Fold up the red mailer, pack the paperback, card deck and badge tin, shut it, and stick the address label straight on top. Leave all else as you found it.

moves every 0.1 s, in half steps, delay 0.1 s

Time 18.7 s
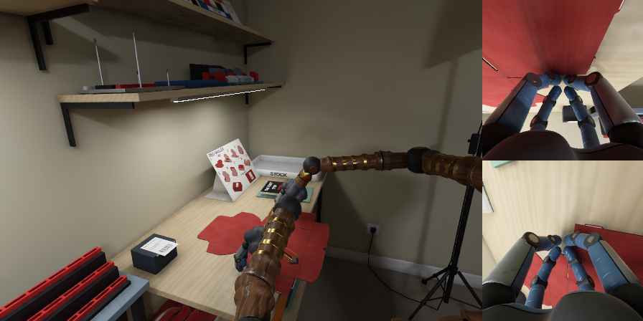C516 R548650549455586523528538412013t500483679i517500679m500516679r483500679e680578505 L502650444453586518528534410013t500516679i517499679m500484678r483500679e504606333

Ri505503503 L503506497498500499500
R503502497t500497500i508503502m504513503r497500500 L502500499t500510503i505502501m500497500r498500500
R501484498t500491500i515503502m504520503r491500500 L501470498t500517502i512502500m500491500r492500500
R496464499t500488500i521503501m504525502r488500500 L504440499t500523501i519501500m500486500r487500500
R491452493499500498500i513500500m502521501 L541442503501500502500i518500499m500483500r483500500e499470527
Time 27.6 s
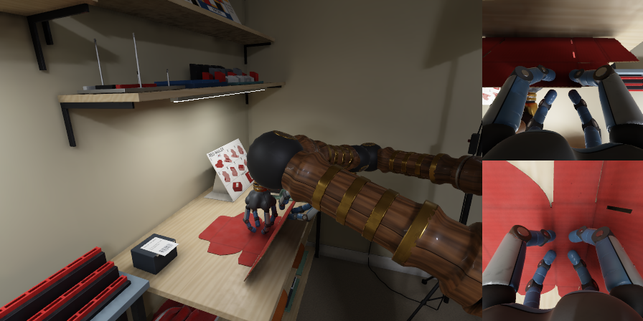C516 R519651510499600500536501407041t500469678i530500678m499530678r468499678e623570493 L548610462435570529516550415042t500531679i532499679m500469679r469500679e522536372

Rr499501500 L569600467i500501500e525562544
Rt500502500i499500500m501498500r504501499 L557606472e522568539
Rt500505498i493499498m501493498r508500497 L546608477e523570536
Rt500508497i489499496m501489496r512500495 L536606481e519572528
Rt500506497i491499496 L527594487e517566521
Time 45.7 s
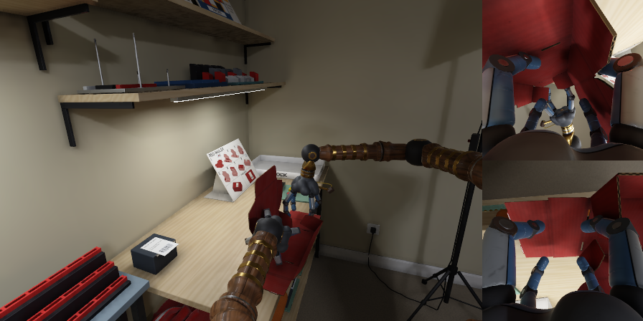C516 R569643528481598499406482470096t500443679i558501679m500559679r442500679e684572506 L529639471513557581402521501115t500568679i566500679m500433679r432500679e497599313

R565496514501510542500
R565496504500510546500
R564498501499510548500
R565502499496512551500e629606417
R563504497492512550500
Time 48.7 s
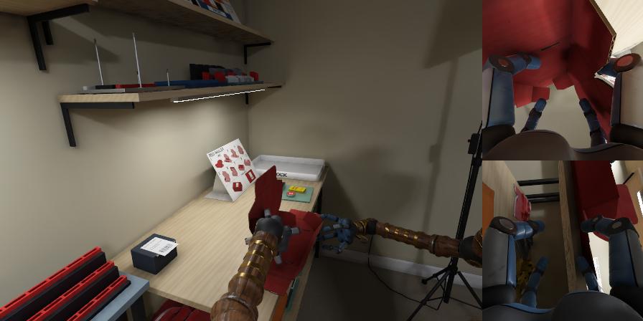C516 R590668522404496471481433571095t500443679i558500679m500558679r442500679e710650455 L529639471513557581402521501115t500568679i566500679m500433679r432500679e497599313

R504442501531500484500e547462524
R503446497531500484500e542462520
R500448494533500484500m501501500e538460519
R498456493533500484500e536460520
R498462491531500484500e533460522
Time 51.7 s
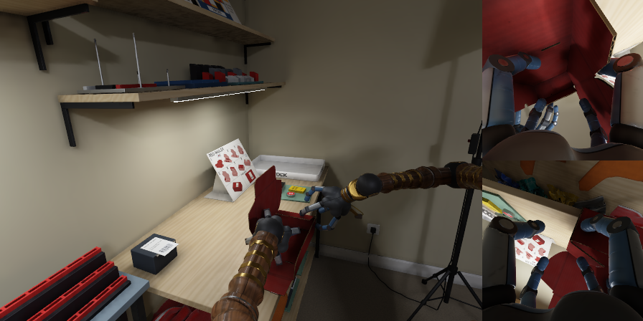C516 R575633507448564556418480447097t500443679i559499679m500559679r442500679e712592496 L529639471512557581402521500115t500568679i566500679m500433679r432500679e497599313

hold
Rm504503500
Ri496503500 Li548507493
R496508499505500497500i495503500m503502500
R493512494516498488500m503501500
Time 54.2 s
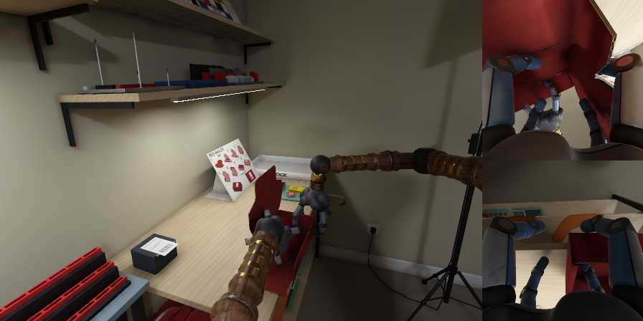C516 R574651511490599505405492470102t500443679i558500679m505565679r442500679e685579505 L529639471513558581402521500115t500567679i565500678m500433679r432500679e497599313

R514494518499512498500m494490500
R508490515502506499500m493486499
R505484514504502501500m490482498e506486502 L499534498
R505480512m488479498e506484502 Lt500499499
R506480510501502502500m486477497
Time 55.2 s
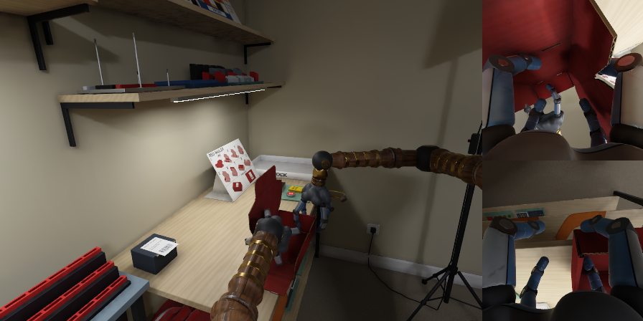C516 R575647512489599505405491471103t500443679i558500679m508566680r442500679e687577505 L529639471513558581402521501115t500568678i565500678m500433679r432500679e497599313

Rm481471493
Rm480470492
Rm480470491
R507500512500508500500m479470491
R509510513501512498500m479470490 L497534497
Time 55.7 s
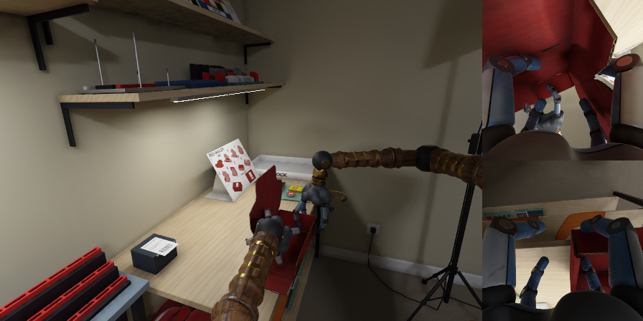C516 R575647512489599505405491471098t500443679i558500679m503561679r442500679e687577505 L529639472513557581402521501115t500567679i565499678m500433679r432500679e497599313

R511518513499516498500m479471490 Li550510492
R512520516499516498500m479471490
R514516518m479471491
R513508520m478471492 Lt500499499i550511492
R513500522504508495500
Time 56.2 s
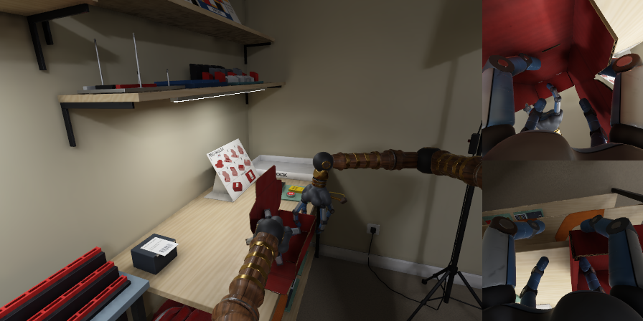C516 R575648512488599503404489475097t500443679i558500679m503560678r442500679e688579504 L529639471513557581402522501115t500568679i564499678m500433679r432500679e497600313

R513494522m477470492
R513490520503508497500m477469491
R510492517 Li550512492
Rm480472490 Li550513492
Rm483475491
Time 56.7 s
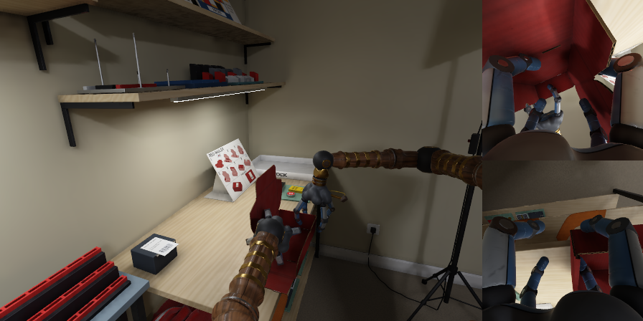C516 R576647513489599504404490475091t500443679i558500679m497554679r442500679e688578505 L530640472513557581402522500115t500567678i564498678m500433679r432500679e497600313

Rm483476491
R508496515502506501500m484477491 Lt500500501i550514492
Rm485478492
Rm485479492
Rm486480492
R508500515 Li550515492
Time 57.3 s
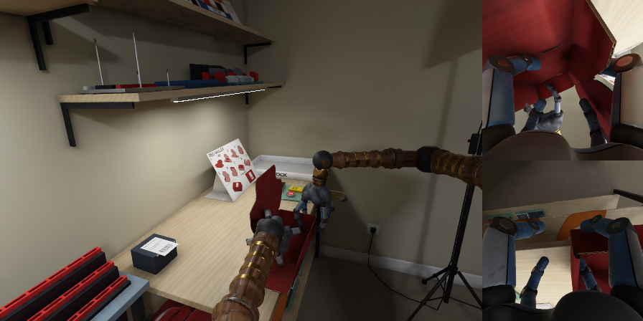C516 R576647513489599505404491474092t500443679i558500679m497554679r442500679e688578505 L530640472513557581402522500116t500568679i564498678m500433679r432500679e497600313

R505510518501500498500m487481493
R505518520501494496500m487481493
R504518516502494494500m487483494 Li550515492
R502508507500496494500e482490503 Lt500499499
R496480491500494494500m488485496e482474505 Li550516492
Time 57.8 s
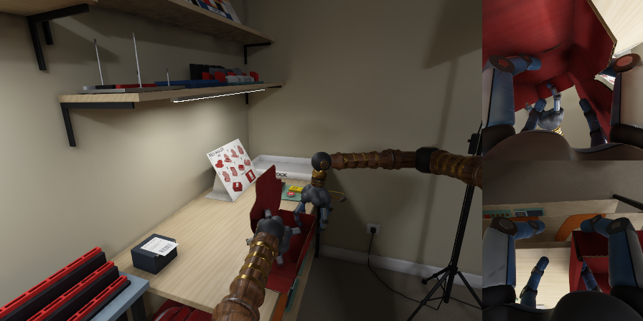C516 R575649514490599503406492466090t500443679i558500679m495552676r442500679e686578505 L530639472513557581402522500116t500568679i564499678m500433679r432500679e497600313

R493448481500492492500m490487497
R493414488498496491500m491490497
R496406501493502494500m495495499 Lt500498500
R492434512482504499500m498499500e485478502
R488468520471504507500m504505502e487504501
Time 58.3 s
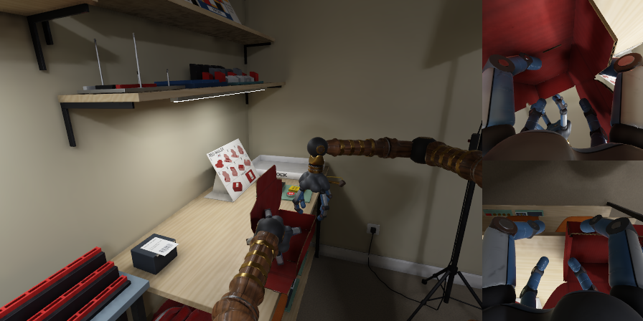C516 R574631512495600497407494463081t500443679i558500679m485543675r442500679e681568506 L530640472514557581402522501115t500568679i564500678m500433679r432500679e497600314

R485492525466502511500m513512504
R487504525465502513500m511512503
R487508525467504514500m508509502
R487510523467504514500m504505500
R485514523467502514500
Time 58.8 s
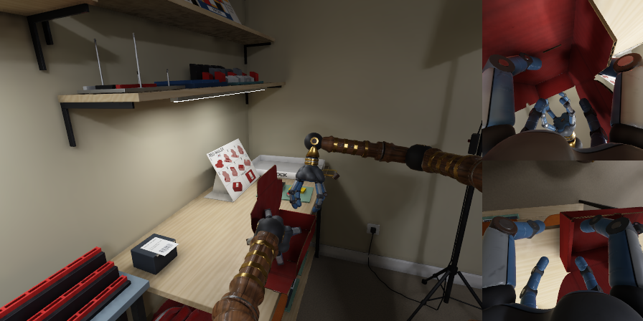C516 R570631519483592465408472471095t500443679i558500679m499557679r442500679e678579505 L530640472513557581402522501115t500568679i564500678m500433679r432500679e497600313

R486522521472502513500
R493536510483502508500e483530495 Lt500499501
R496542501e493520496
R499538498
R501530498 Lt500499500
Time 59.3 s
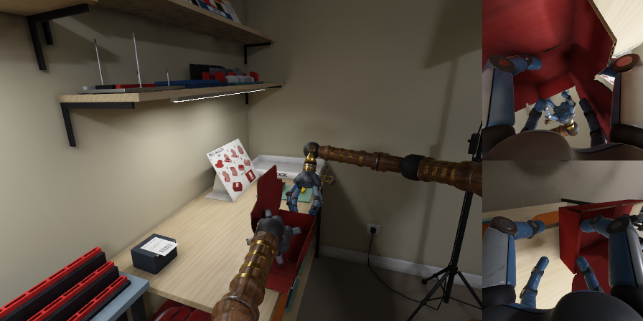C516 R568639521477584451410462477097t500443679i559502678m501559679r442500679e674586504 L530639472513557581402522500115t500568679i564500678m500433679r432500679e497600313

R499526498m499498500 Li550515492
Rm498497500
Ri496495502m497496500 Lt500499499
Ri495494502m496495500
Ri495493502
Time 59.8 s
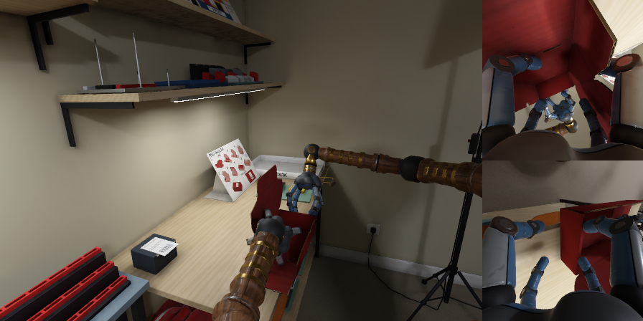C516 R568640522477583450411461477099t500443679i561503679m503561679r442500679e674587504 L530640472513557581402522501115t500568679i564500678m500433679r432500679e497600313

Rm495494500 Lt500499500
R499504498i494494500
R495472495510500494500i493494500m494494500
R491448489517500492500m495494500
R486450482526502489500i497499500m498498500e499444510
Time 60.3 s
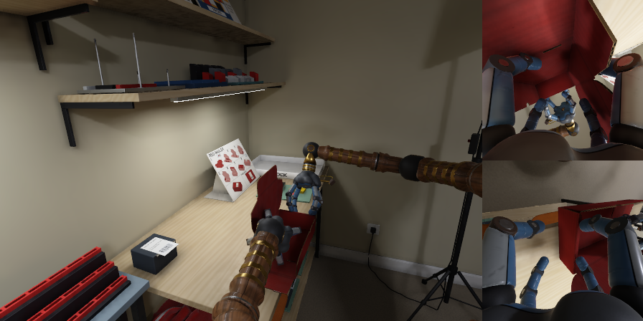C516 R567636521478586453410464476093t500443679i556497680m498556679r442500679e674586504 L530640472514557581403522500115t500567679i564500678m500433679r432500679e497600313

R484468475533500486500i502503500m502502500e495440509
R481478470533500484500m503503500
R481482472534500482500
R481484472533500484500i501501499m501502500
R478484467531500486500i501501499
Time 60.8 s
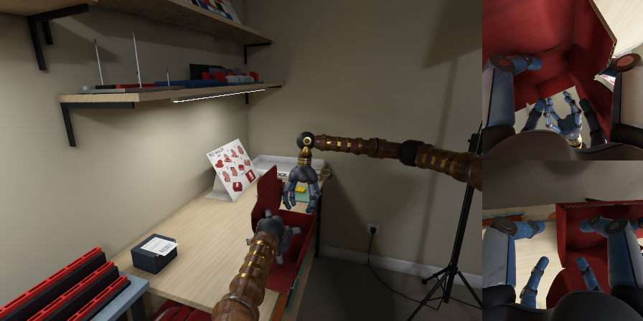C516 R563629514493599485406488468095t500443679i557499679m500557679r442500679e670569506 L530640472513557581403522500115t500567679i564500678m500433679r432500679e497600313

R471488455527500487500e451454499
R463496440520500489500
R457502430510500494500
R459518432
R472550451e464524494
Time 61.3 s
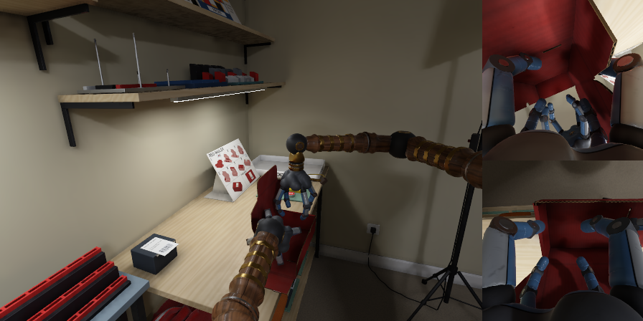C516 R553629499500600500405500468095t500443679i558500679m500558679r442500679e657563505 L530640472513557581403522500115t500567679i564500678m500433679r432500679e497600313

R483578472
R492592490
R499588496
R502568501e501536496 Lt500501500
R501544502e499518498 Lt500501500
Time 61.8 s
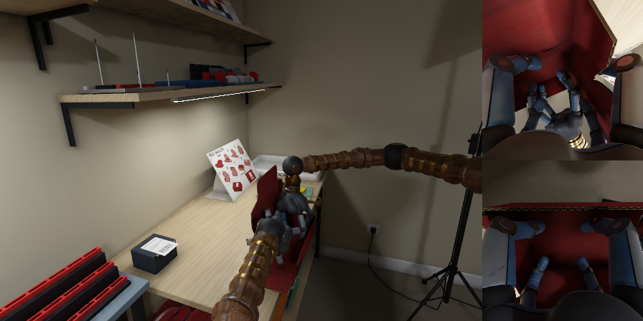C516 R551650496501600500405500467096t500443679i558500679m500558679r442500679e654573504 L530640472513557581403522500115t500567679i564500678m500433679r432500679e497600313

R501522498 Lt500500501
Rt500499500 Lt500499500
hold
Ri500500501
L490528497i517506501m500504500r504500500
Ri500500502 L488508497i502501501m500505500r505500500
L486492492502496507500t500501500i498500501
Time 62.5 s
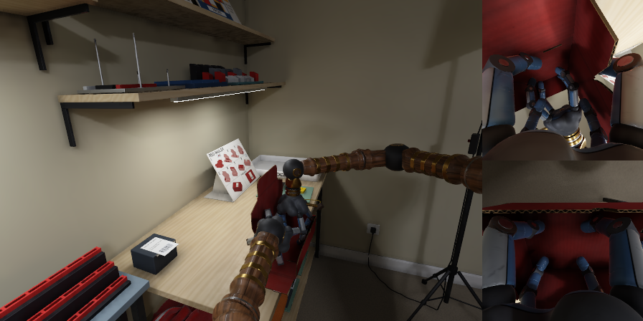C516 R551651496500600500405500467095t500442679i558500678m500557678r443500678e655574504 L530640471513558581402522500114t500568679i563500679m500435679r434500679e497600313

Rm500501501 L477486477496494515500i495501500m500505500r505500500
Rr499501501 L471486463486492521500t500501500m500505500r505500500
L468492452476492520500t500499500i498500499m500502500r502500500
Rm500502502 L469498448469494516500t500485498i482500495m500518496r518500496
Rm500503502r498502502 L470500444464496509500t500497500i499500500m500502500r502500500
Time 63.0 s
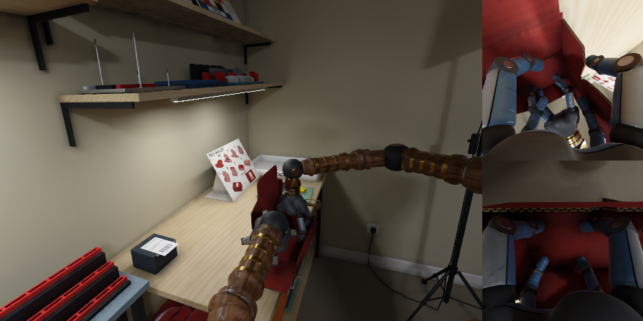C516 R551651496500600500405500467095t500442679i558499678m500557678r443499678e655574504 L523638462500569573401507493107t500568679i559500679m500441679r440500679e494588311

R502522499i500502502 L472500443462496502500t500496500e487420511
L479502440463492498500t500498501e490428512
Rt500501501 L487508442464486494500e494446513
Rt500501500r498502501 L497512445468480489500e498468514
Rm499504500r498502501 L502514449470476488500e499476512
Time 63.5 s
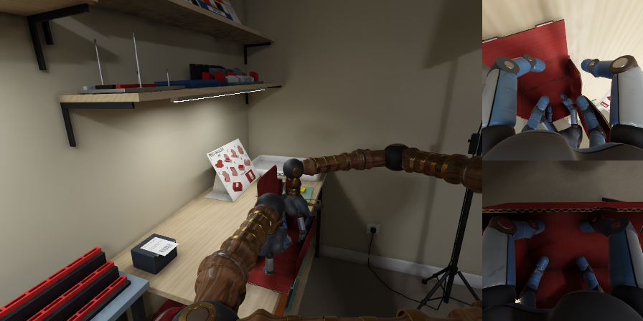C516 R551651496499600500405499467095t500442679i558500679m500557679r443500679e655574504 L517639445495588547402504482096t500558679i558500679m500443679r442500679e491573312

L506516450472476488500
Rr497502501 L503516451472474488500
Rr497502501 L494514461473474486500
L481514478477472485500
Ri501502501 L458512509485468487500
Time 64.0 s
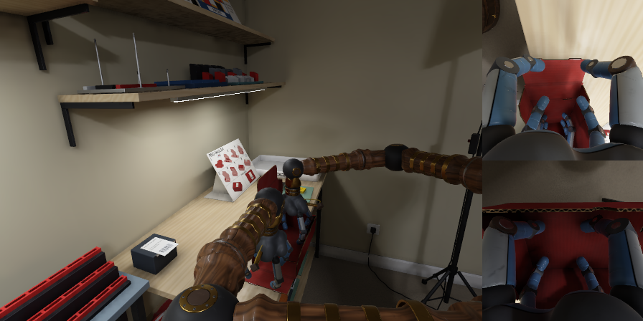C516 R551651496500600499405500467096t500443679i558500679m500558679r443500678e655574504 L517644432498597524410509458095t500558679i558500679m500443679r442500679e491570315

L451510536493470488500e508508539
Rm500502501 L471508552501478490500e509510542
Rt500499500r497503502 L500506554506488493500e510514540
L529506537
L550504516506498500500
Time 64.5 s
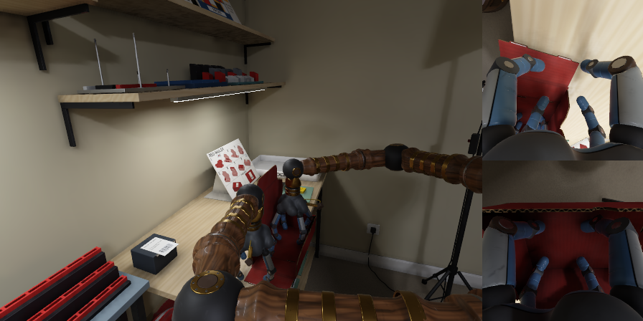C516 R551651496500600499405499467096t500443679i558500679m500558679r443500678e655574504 L511646442503598521422516440096t500558679i558500679m500443679r442500679e494573325

Rr496503502 L564502493506500502500
L564500480501504504500
L553498490493516509500r501499500e505482526
L538496504489522509500e510474546
L519498505493514504500e508488531
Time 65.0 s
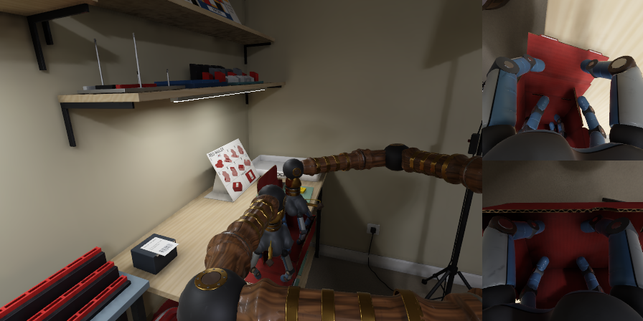C516 R551651496499600500405499467096t500442679i558500679m500558679r443500679e655574504 L526646441500598521417511446096t500558679i558500679m500443679r441501679e494571329

L504500501r502498500
Rm500501500r495502502 L499500498500502500500
L501500498
L505498505498504501500
L514496518492516506500
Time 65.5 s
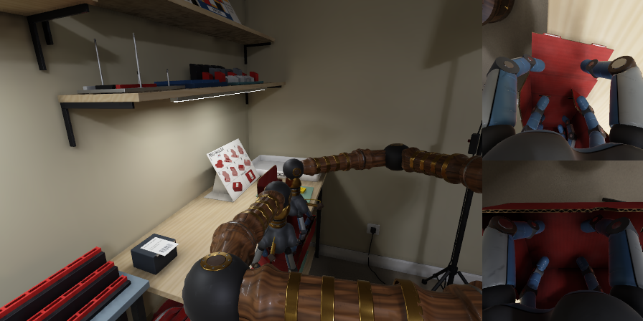C516 R551651496500600500405500467096t500442679i558500679m500558679r443500679e655574504 L527646442499598518414509450096t500558679i558500679m500443679r442500679e495570331

L522494533487526509500r501498499
L525494553490524508500
Rm500501501r495503502 L519494553493516504500e529490568
L502494517495510503500r498498500e511488526
Rm500500501r494503502 L485496473498506501500e491490481
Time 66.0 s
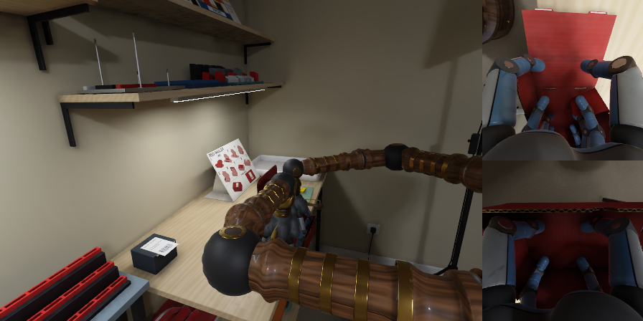C516 R551651496500600500405500467097t500442679i558500679m500558679r443500679e655574504 L532645452497599510406500465096t500558679i558500679m500443679r445499678e501566346

L467498433r497500501e473498439
L457498409498500499500r497501501e467498416
L454498402r499502501e469494408
L468500404498500501500
Rr493503502 L506500417499500504500
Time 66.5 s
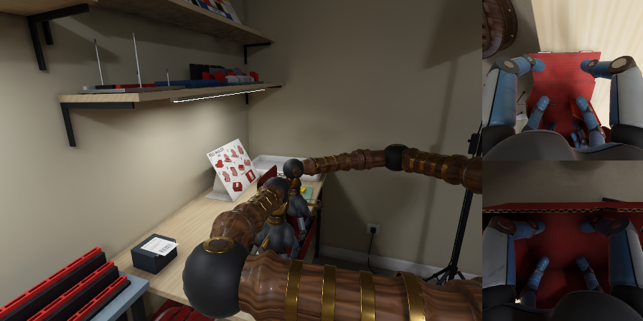C516 R551651496499600500405499468096t500442679i558500679m500558679r443500679e655574504 L522644431496600509406499467096t500558679i558500679m500443679r442500679e493564324

L545502436502500507500
L571504462502500509500
Ri501502501 L575504490500500506500e507490535
Rm501500500 L558504529497500503500e513492564
L530502556
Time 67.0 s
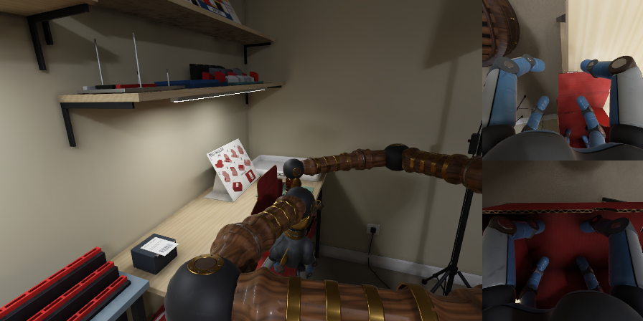C516 R551651496499600500405499468096t500442679i557500679m500558679r442500679e655574504 L535645419490599511406494467096t500558679i558500679m500443679r442500679e492563322

L492502558
L461500549500500500500
L445500543
Rt500501500 L445498543e505500514
Rr492503502 L461496558502500499500e510502530
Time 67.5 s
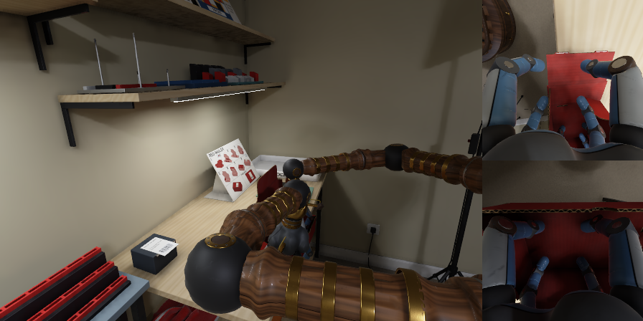C516 R551651496499600500405499468096t500442679i558500679m500558679r443500679e655574504 L529645435490599509406493467096t500558679i558500679m500442679r442500679e496564334

Rm501499500 L483496570503500497500e518504548
L506500574502500494500
L521500572502500494500m498499500r500500499
Rt500499500 L532504565500498494500
L531506552500500494500m498498500r498499500
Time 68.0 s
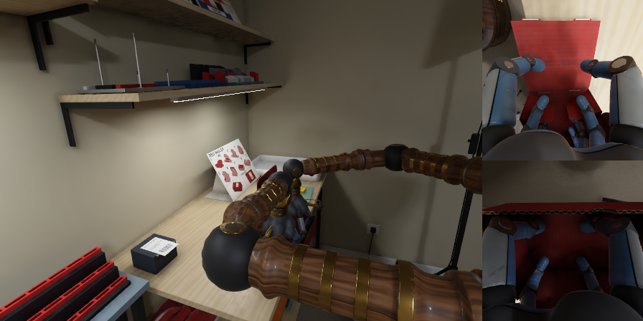C516 R551651496500600500405500468096t500443679i558500678m500558679r443500679e655574504 L529645454495599509406498467094t500558679i558500679m500444679r444501679e502567350

L517504528r497499500
Lm499497500
Ri501502502 Lm500498500r498499500
Rr491503503
L497498489m501499500e496494493
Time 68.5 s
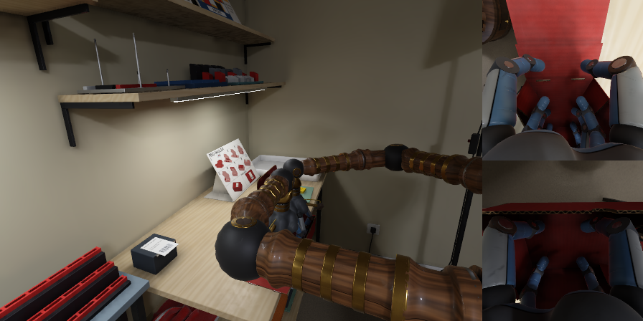C516 R551651496500600500405500468096t500442679i558500679m500558679r443500679e655574504 L532646459497600509405500467096t500558679i558500679m498442679r442499678e504568353

L483492458501500502500m502499500e478486459
Ri501502502m500499501 L470488427504498507500r499501501e465486430
L476488413511496511500e459488408
L492488417520494518500
L512496428528490526500m500501500r501500500
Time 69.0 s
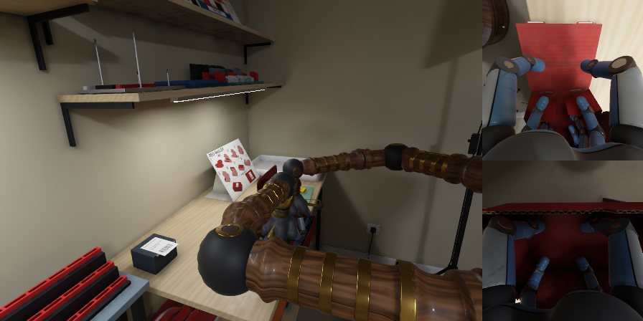C516 R551651496500600500405500468095t500442679i557500679m500557679r443500679e655574504 L527643443489598516406495465097t500558679i558500679m500441679r441500679e495563333

Rr491503502 L529500440535488532500
L538502446538488533500
Ri502502501m500501500 L537504448539488532500
L538506452540488530500
L539510457543486526500
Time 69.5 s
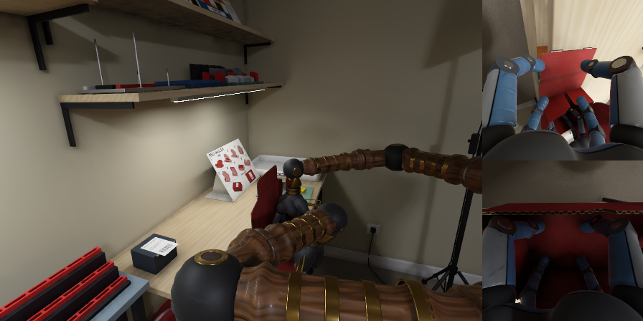C516 R551651496499600500405499468095t500442679i557500679m500557679r442500679e655574504 L535642428459579546414484451096t500558679i558500679m500442679r442500679e493568323

Rm500501500 L541516466547484517500
L542522474549486509500
Ri503502501 L540528484551486502500e520598503
L539532492551486495500e524598503
Rr490503501 L538536496550488491500e528600495
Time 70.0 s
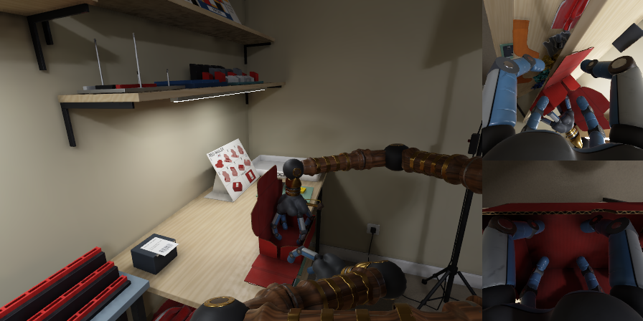C516 R551651496500600500405500468096t500442679i558500679m500557679r443500679e655574504 L546646421445547569423504436096t500558679i558500679m500442679r442500679e497593324

L535538501551490487500e530596488
Ri503502502 L530542504550492485500e533590484
Rt500501500m500502500 L528548506550494485500e538592475
Rr491502502 L523552508550496483500e547604451
L515556513549496480500e549596451
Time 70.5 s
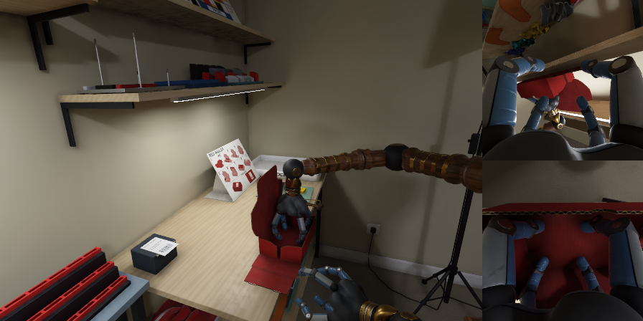C516 R551651496500600500405500467096t500442679i558500678m500557678r442501678e655574504 L555656423443518580433546442096t500558679i558500679m500442679r442500679e508621317

L508562515550498478500
Rm500502501 L499562520545500479500
L476554527535502485500
Rt500500501i503502503r492501503 L457540529525502490500
Ri504502503 L441520532512502495500
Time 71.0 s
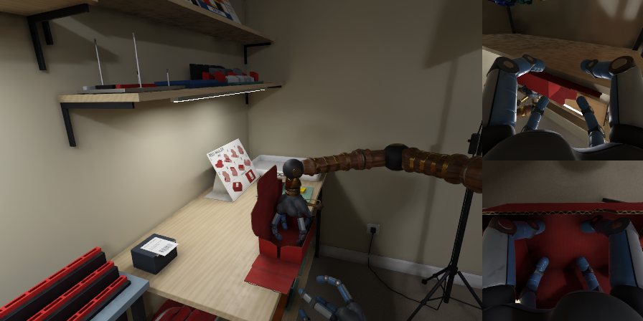C516 R551651496500600500405500467095t500443679i557500678m500558678r441501678e655574504 L553670428443494582445577467096t500558679i558500679m500442679r442500679e517635312

Rm500502501 L443506528501500498500e481476503
L465502515
hold
Ri504502502 L498500499
Rr492501503
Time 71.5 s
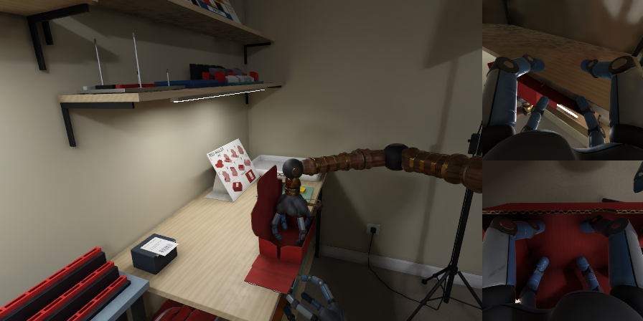C516 R551651496500600500405500467096t500443679i557500679m500558679r442500679e655574504 L544671433443493582446579470096t500558679i558500679m500442679r442500679e515632312

Rt500499500
Rt500499499i504502501
Rr492501502 L499500502r500501500
Ri504502501 L499502502
Rm500501500r492501502 L498502501
hold
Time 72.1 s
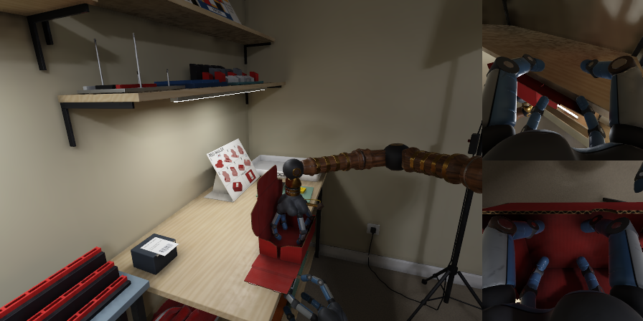C516 R551651496499600500406500467097t500442679i558500679m500558679r442500679e655574504 L544671433443493582446578469096t500558679i558500679m500442679r443500679e515632312

Rm500500501 Lr499500500
L500498500
L499478498491500504500
Ri504502502 L496452493478500511500
Rt500501500m499500500 L496440493469502514500r496499501
L499442496467502516500r497499500e462442510
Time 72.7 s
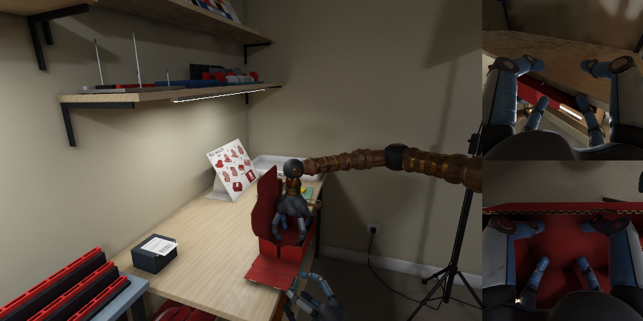C516 R551651496499600500406499467096t500442679i558500679m500558679r442500679e655574504 L544665432443499582442571461096t500558679i558500679m500442679r443501679e510625311

L501448498467500516500e469446521
L503452503467500516500e476452527
Rr493501501 L505458504467500516500r498499500e485458533
L505464505469500516500e487462534
L501458504467498520500t500495499r499498500e487458540
